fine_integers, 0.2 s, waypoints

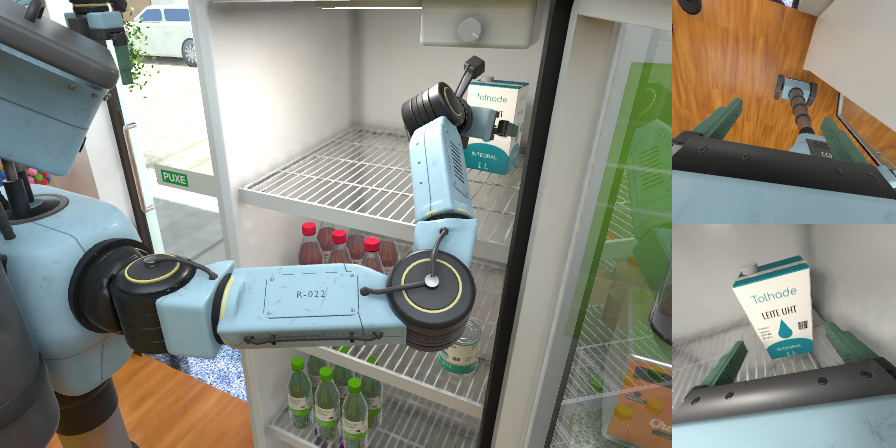R 584 -475 1539, 94 -14 -31, -14 -99 0, 110. L 359 238 1620, 0 0 -100, 0 -100 0, 110. Camera -285 -662 1774, 77 44 -45, 48 -87 -2
58450,-47518,153918,24692,-1774,17903,11000,35934,23835,161993,-31411,3,-24,11000

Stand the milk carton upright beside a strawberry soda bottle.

63103,-47952,153954,24647,-1813,17904,11000,36056,23881,161946,-31416,-1,1,11000
